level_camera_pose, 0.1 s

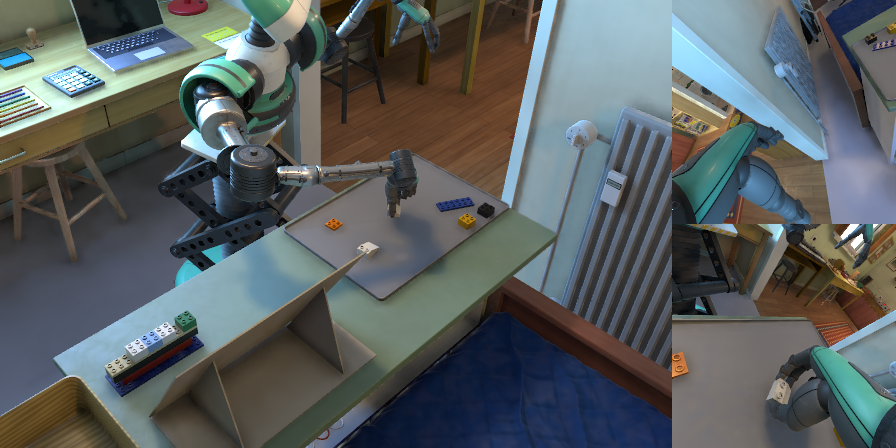R 154 1061 1344, 0 100 0, 12 0 99, 25, tips 15 26 124, 24 67 125, 5 67 125, -9 40 61, -21 39 55. L 245 905 1933, 0 100 0, -92 0 38, 96, tips 15 12 123, 21 -106 124, 4 -106 125, -13 -107 122, -28 -104 102. Base. Camera 1115, 1 64 77, 100 -1 0
R539765586500600500512500599025t500500500i500500500m500500500r500500500l500500500 L561726733500600500408500538096t500500500i500500500m500500500r500500500l500500500 B500500500

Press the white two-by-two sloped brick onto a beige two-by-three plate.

R532761579500600500523500597011t504533487i498483495m500483493r500500498l501500499
